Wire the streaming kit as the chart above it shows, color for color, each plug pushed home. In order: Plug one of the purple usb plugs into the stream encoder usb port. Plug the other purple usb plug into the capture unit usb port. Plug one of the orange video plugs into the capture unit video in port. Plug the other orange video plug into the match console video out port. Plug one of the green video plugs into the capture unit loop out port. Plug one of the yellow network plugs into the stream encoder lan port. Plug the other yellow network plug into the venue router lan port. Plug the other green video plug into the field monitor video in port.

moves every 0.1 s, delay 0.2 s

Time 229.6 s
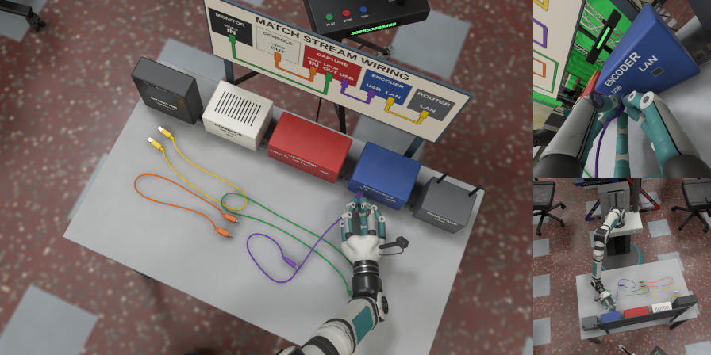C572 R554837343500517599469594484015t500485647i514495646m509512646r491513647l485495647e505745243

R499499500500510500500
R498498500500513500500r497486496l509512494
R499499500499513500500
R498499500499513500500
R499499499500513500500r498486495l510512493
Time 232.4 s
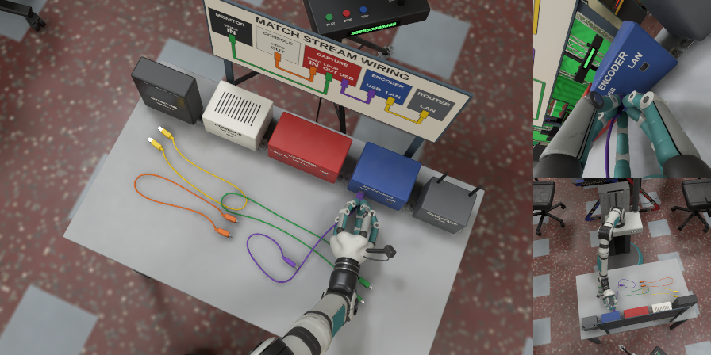C572 R554838342526520594460592492014t500485647i514495646m509512646r492513646l486494647e499739246

R499498503499508498500
R498498503499510498500
R498498502499509499500t500503499i499500500m499498500r496493498l504507497
R499499502500507499500i498501499m498497499r501494498l505504497
R499499502501504499500t500507496i491503495m494492495r505490494l511504494
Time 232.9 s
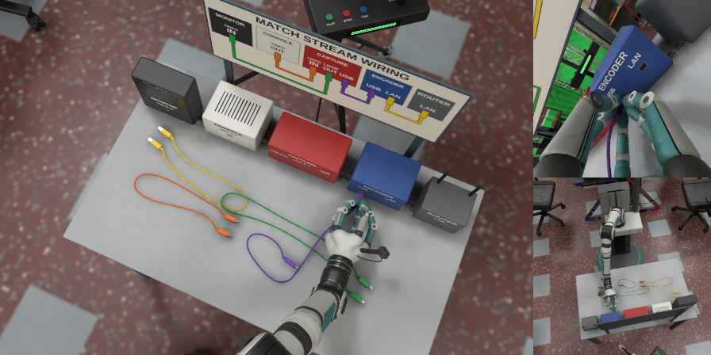C572 R553837342538520590461592496014t500485647i514495646m509512646r492513647l486495647e495736249

R499499502501502499500t500511493i484505490m490487490r510484489l518507489
R499499502501501499500t500515490i480507486m487483485r512479484l523509484
R500499501m488485487r510480486
Rt500513492i483506488
Rm490486488
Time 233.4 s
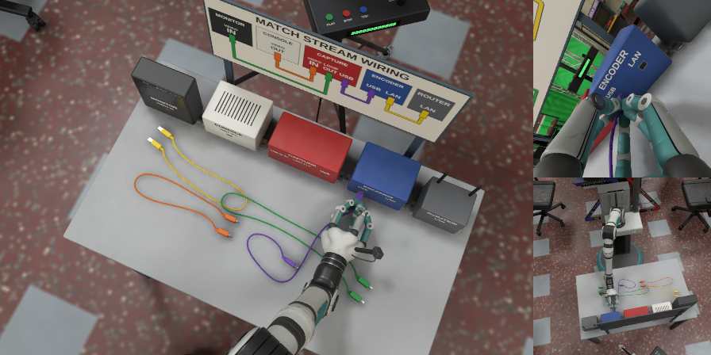C572 R552838342541519589463593498004t500490644i509497643m505507643r497512644l490494645e493737250

hold
hold
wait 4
R501499501501501503500
R501499501501501506500
R501499501501501507500
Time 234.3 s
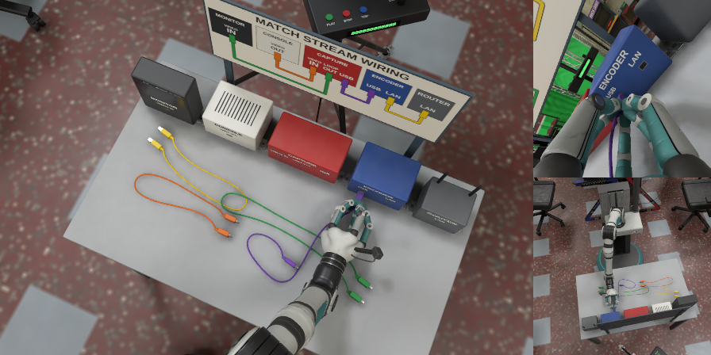C572 R553838342541518589462593498004t500490644i509497643m505507643r498512644l490494645e493737250

R501499501501502506500
R501499502501501504500
R502499503
hold
R503499504
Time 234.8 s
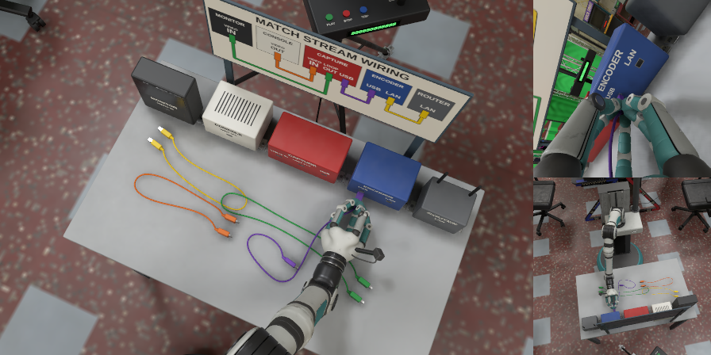C572 R552838342541521589454589501004t500490644i509497643m506507643r498512644l490494645e493736250

hold
hold
hold
hold
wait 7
R502500504500501501500
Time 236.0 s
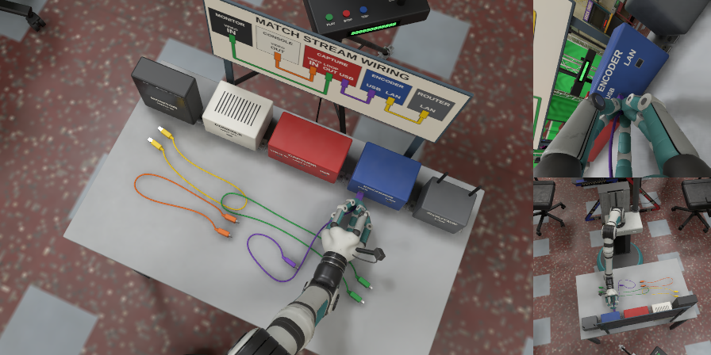C572 R553838342541521589453588501004t500490644i509497643m506507643r498512644l490494645e493736250

R503501505500501502500t500515490i480507485m487483484r510478483l524511481
R503501506t500516489i479507484r510477482l525511480
R503501506m486482483
R503501506
R503501507
R503501507500500500500
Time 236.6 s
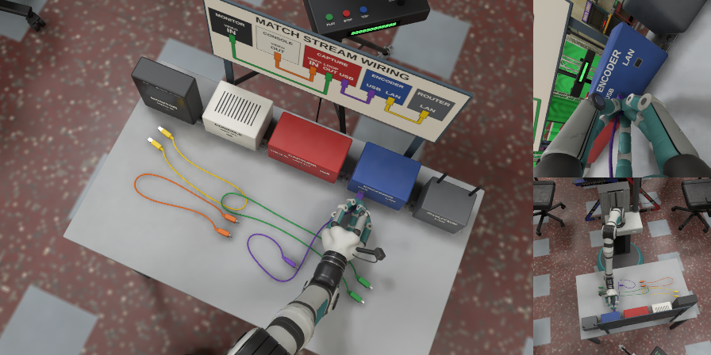C572 R553838343541521589452588502004t500491644i508497643m506507643r499511644l490494645e493736250

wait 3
R503500507
R503500508
R503500509
R504500510
hold
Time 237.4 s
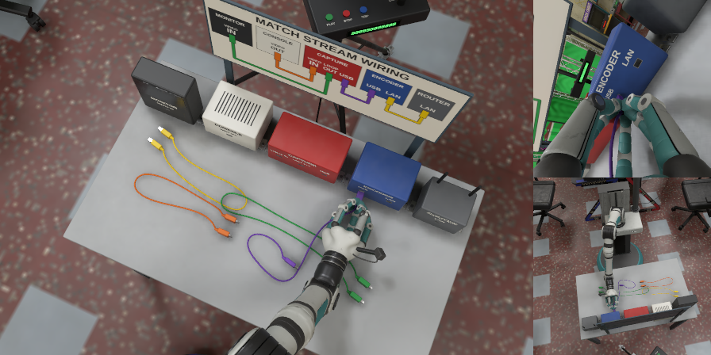C572 R553838343541521589452588502004t500491644i508497643m506507643r499511643l490494645e493737250

hold
R503501511
R502501509r509477483
R502500510t500515490
hold
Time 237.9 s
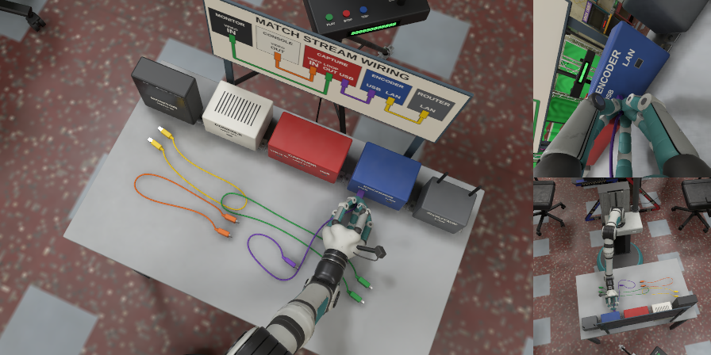C572 R553838344541521589452588502004t500491643i508497643m506507643r499512644l490494645e493737251

R503500510
hold
R503500510
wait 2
R502499506498498499500
R501498502497497498500
R500498500495496497500l525512480
R500498499494496496500t500514491i481507486m487483485r509478484l523512482
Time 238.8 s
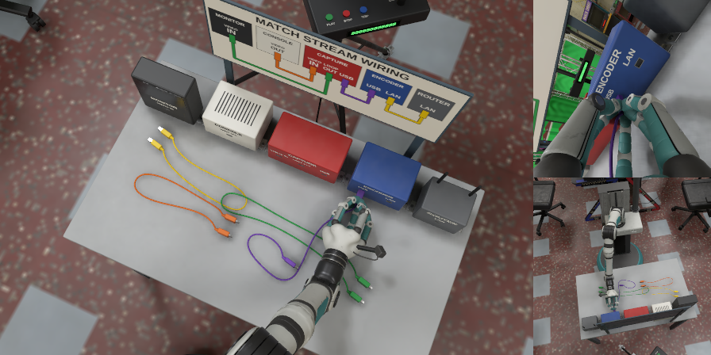C572 R553838344540522589453588499004t500491643i508497643m506507643r499512644l490493645e493737250

R501498498492494495500t500512492i483506488m489485487r508480486l521511484
R502498497490492495500t500511493i484505489m489486488r509482487l520510485
R502497497488491495500t500507496i489504493m493491493r506486491l514509490
R503497496488490495500t500498501i500501500m499500499r500495497l504505497
R504497494490489495500t500489503i510498504m506508503r493504501l493501501
